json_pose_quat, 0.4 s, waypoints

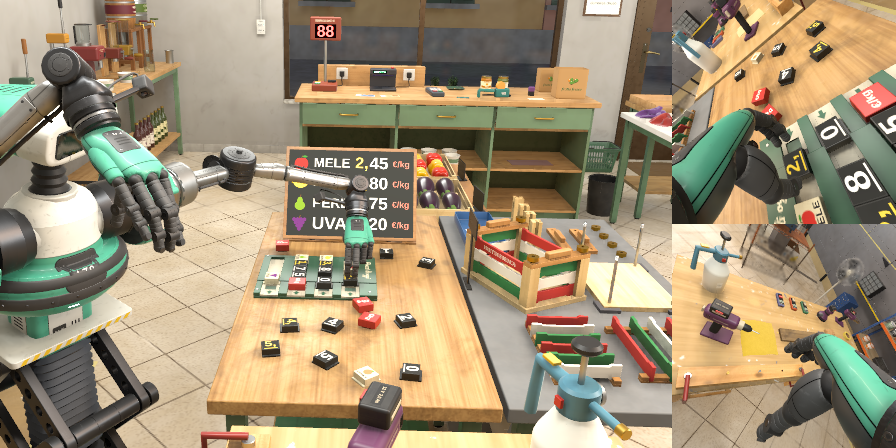R 516 -153 461, 0 0 -100, 100 0 0, 96, tips 15 -12 123, 21 106 124, 4 106 125, -13 107 122, -28 104 102. L 308 658 57, -2 -2 -100, -62 79 0, 49, tips 15 -15 124, 24 -79 125, 6 -79 126, -10 -40 66, -21 -39 60. Base. Camera 1191 -678 775, -54 77 -35, 82 58 2
{"right": {"position": [0.516, -0.153, 0.461], "rotation": [0.001, -0.707, -0.707, 0.002], "gripper": 0.096, "thumb": [0.015, -0.012, 0.123], "index": [0.021, 0.106, 0.124], "middle": [0.004, 0.106, 0.125], "ring": [-0.013, 0.107, 0.122], "little": [-0.028, 0.104, 0.102]}, "left": {"position": [0.308, 0.658, 0.057], "rotation": [0.015, 0.325, -0.945, 0.008], "gripper": 0.049, "thumb": [0.015, -0.015, 0.124], "index": [0.024, -0.079, 0.125], "middle": [0.006, -0.079, 0.126], "ring": [-0.010, -0.040, 0.066], "little": [-0.021, -0.039, 0.060]}, "base": [0.000, 0.000, 0.000]}

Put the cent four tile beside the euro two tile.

{"right": {"position": [0.516, -0.153, 0.462]}, "left": {"position": [0.335, 0.596, 0.083], "rotation": [0.007, 0.473, -0.881, 0.009], "gripper": 0.054, "thumb": [0.015, -0.013, 0.125], "index": [0.024, -0.081, 0.125], "middle": [0.006, -0.081, 0.126], "ring": [-0.010, -0.040, 0.065], "little": [-0.021, -0.039, 0.059]}, "base": [0.000, 0.000, -0.001]}
